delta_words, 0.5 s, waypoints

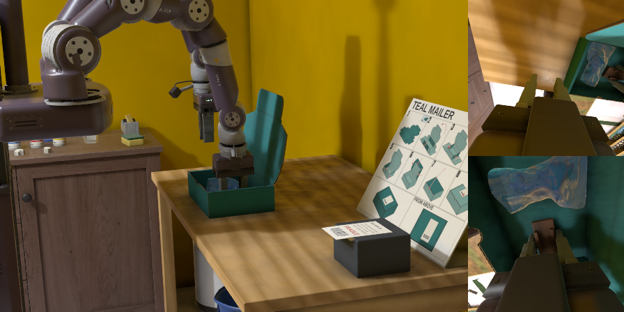R -22 523 1888, -3 99 13, 97 -1 25, 39. L -91 402 2125, 0 100 1, 25 1 -97, 36. Base. Camera 1322, -1 21 98, 100 4 0

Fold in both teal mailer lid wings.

R up 32 tipaway 0 open 21 L right 10 up 18 near 3 cw 10 B500500500
